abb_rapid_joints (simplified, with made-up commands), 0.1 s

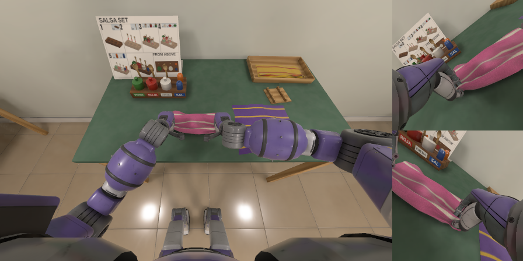R joints 63 42 -89 114 1 -72 89, 438 -100 18, 15 0 -99, 99 1 15, 6, tips 16 34 124, 21 58 125, 4 53 126, -13 51 122. L joints 18 19 -28 114 -9 -67 36, 444 115 19, 16 0 -99, -99 -1 -16, 5, tips 16 -35 124, 21 -56 126, 4 -53 126, -13 -54 122. Torso joints 495. Base. Head 0 60. Camera 116 0 551, 50 0 -87, 0 -100 0
T_ROB_R: MoveAbsJ [63.3,42.2,-89.4,114.4,1.1,-71.9,88.9], v10, fine, tool0;
T_ROB_R: g_MoveTo 6.1;
T_ROB_R: Set_thumb [15.5,34.5,124.3];
T_ROB_R: Set_index [21.0,58.0,125.2];
T_ROB_R: Set_middle [4.1,53.1,125.5];
T_ROB_R: Set_ring [-12.9,50.5,121.9];
T_ROB_L: MoveAbsJ [17.8,18.8,-28.0,114.1,-8.7,-66.8,36.2], v10, fine, tool0;
T_ROB_L: g_MoveTo 4.8;
T_ROB_L: Set_thumb [15.6,-34.6,124.3];
T_ROB_L: Set_index [20.9,-55.6,125.5];
T_ROB_L: Set_middle [4.1,-53.1,125.8];
T_ROB_L: Set_ring [-12.5,-54.3,121.8];
Set_torso [495.3];
Set_base [0.0,0.0,0.0];
Set_head [0.0,60.0];

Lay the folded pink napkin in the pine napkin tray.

T_ROB_R: MoveAbsJ [63.3,42.2,-89.3,114.3,1.1,-71.8,88.9], v10, fine, tool0;
T_ROB_R: g_MoveTo 0.0;
T_ROB_R: Set_thumb [14.5,39.5,124.3];
T_ROB_R: Set_index [21.0,54.0,125.2];
T_ROB_R: Set_middle [4.1,48.9,124.7];
T_ROB_R: Set_ring [-12.9,46.5,121.2];
T_ROB_L: MoveAbsJ [17.9,18.7,-28.0,113.9,-8.6,-66.7,36.2], v10, fine, tool0;
T_ROB_L: g_MoveTo 0.0;
T_ROB_L: Set_thumb [14.6,-38.6,124.3];
T_ROB_L: Set_index [20.9,-50.6,125.5];
T_ROB_L: Set_middle [4.1,-47.1,125.8];
T_ROB_L: Set_ring [-12.5,-49.3,121.8];
Set_base [0.0,-0.1,0.0];
